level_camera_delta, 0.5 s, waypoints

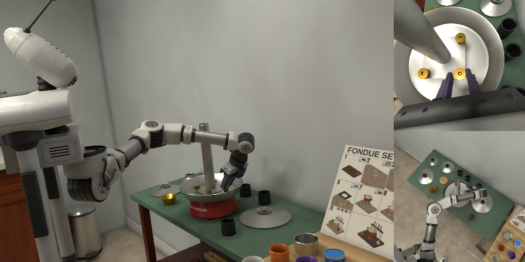R 62 534 1558, -39 83 40, 72 0 70, 30. Base. Camera 652, -2 19 98, 99 11 0

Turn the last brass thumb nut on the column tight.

R488500516500500500499 B500500499
